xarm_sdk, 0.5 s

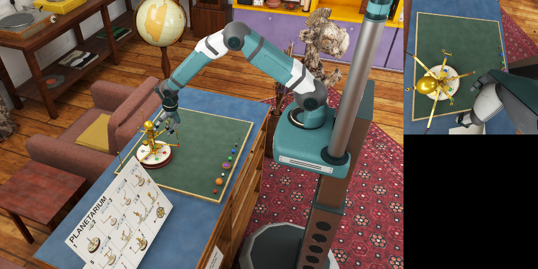R 648 85 243, 50 43 -75, -51 -55 -66, 41, tips 15 9 125, 15 88 126, 6 44 74. Base. Camera 12 1090 1241, 30 -69 -66, -93 -37 -4
arm.set_servo_cartesian([647.5, 84.9, 242.7, -138.9, -3.1, -45.5])
arm.set_gripper_position(365)
arm.move_thumb(15.2, 9.4, 124.7)
arm.move_index(15.5, 87.8, 125.6)
arm.move_middle(5.9, 43.5, 74.5)
base.move(0.0, 0.0, 0.0)

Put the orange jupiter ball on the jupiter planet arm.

arm.set_servo_cartesian([524.3, 108.0, 208.8, -142.8, -17.8, 8.3])
arm.set_gripper_position(217)
arm.move_thumb(15.1, 18.6, 124.8)
arm.move_index(15.5, 73.5, 125.5)
arm.move_middle(5.9, 43.5, 74.3)
